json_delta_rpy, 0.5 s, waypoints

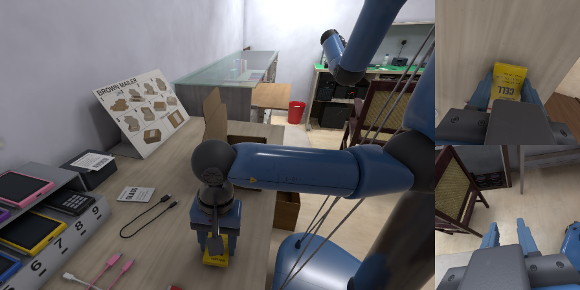R 7 -664 1058, -78 -11 -62, -15 99 0, 34. L 379 320 851, 0 0 -100, -98 -20 0, 51. Base. Camera 266 567 1266, 34 -79 -51, -93 -37 -3

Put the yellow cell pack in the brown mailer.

{"right": {"position": {"x": -0.3, "y": -0.4, "z": -0.2}}, "left": {"position": {"x": -0.4, "y": -56.3, "z": 53.8}, "rotation": {"roll": -0.1, "pitch": 0.3, "yaw": 21.7}, "grip": 0.49}, "base": {"forward": 0.1, "left": 0.0, "turn_left": 0.0}}
